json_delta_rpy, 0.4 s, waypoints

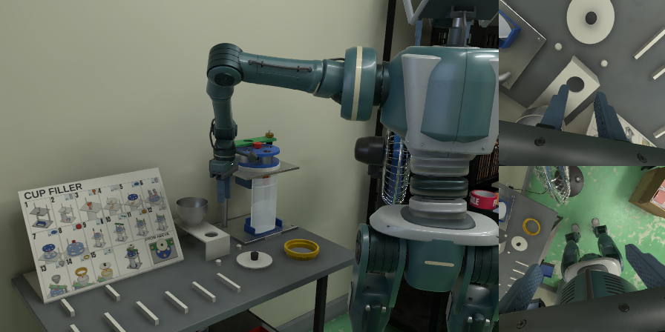R 288 -12 674, 0 0 -100, 0 -100 0, 110. L 186 576 202, 0 0 -100, -98 18 0, 34. Base. Camera -1196 254 705, 95 17 -27, 18 -98 3

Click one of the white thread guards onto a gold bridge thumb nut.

{"right": {"position": {"x": 0.3, "y": 0.0, "z": -0.1}}, "left": {"position": {"x": -60.6, "y": 0.6, "z": -152.7}, "rotation": {"roll": 0.1, "pitch": 0.0, "yaw": -5.3}}, "base": {"forward": -0.2, "left": 0.2, "turn_left": 0.0}}
